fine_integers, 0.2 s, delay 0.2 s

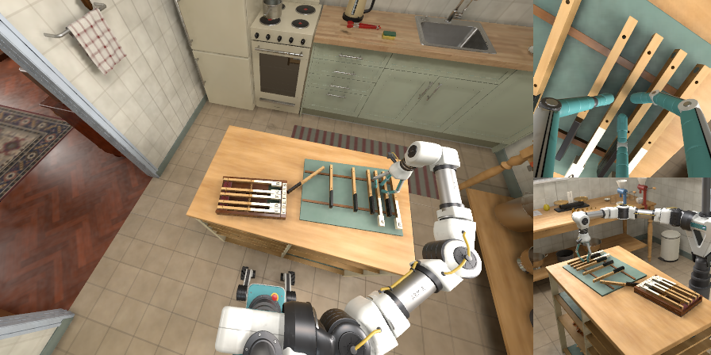R 647 -525 51, 0 0 -100, -6 -100 0, 27, tips 0 -20 199, 17 10 200, -17 10 199. Base. Camera 185 -4 908, 47 5 -88, 10 -99 -1
64739,-52505,5117,-31383,956,51,2698,0,-2009,19921,1731,1009,19970,-1679,999,19904,0,0,0

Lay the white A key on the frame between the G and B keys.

64749,-52517,3554,-31378,956,46,2696,0,-2004,19924,1739,1004,19976,-1713,1008,19913,0,3,0
